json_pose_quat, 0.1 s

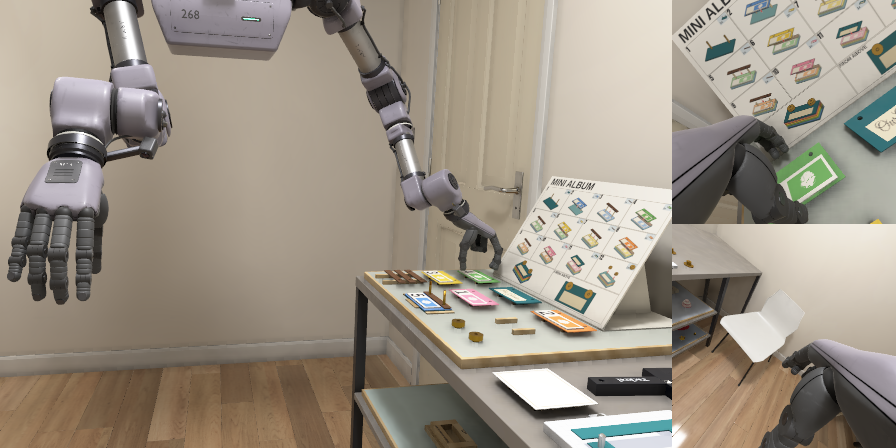R 606 -172 991, 0 0 -100, 100 0 0, 96, tips 15 -12 123, 26 105 124, 5 106 125, -16 106 122, -40 102 103. L 63 631 859, 0 1 -100, -2 -100 -1, 68, tips 15 -5 125, 24 -88 126, 5 -89 125, -11 -40 66, -27 -37 59. Base. Camera 1258 -31 1154, -96 23 -15, 23 97 3
{"right": {"position": [0.606, -0.172, 0.991], "rotation": [0.000, -0.707, -0.707, 0.000], "gripper": 0.096, "thumb": [0.015, -0.012, 0.123], "index": [0.026, 0.105, 0.124], "middle": [0.005, 0.106, 0.125], "ring": [-0.016, 0.106, 0.122], "little": [-0.040, 0.102, 0.103]}, "left": {"position": [0.063, 0.631, 0.859], "rotation": [0.007, -1.000, 0.008, -0.001], "gripper": 0.068, "thumb": [0.015, -0.005, 0.125], "index": [0.024, -0.088, 0.126], "middle": [0.005, -0.089, 0.125], "ring": [-0.011, -0.040, 0.066], "little": [-0.027, -0.037, 0.059]}, "base": [0.000, 0.000, 0.000]}

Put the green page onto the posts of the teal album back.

{"right": {"position": [0.607, -0.172, 0.991]}, "left": {"position": [0.063, 0.631, 0.846], "ring": [-0.012, -0.040, 0.066]}}
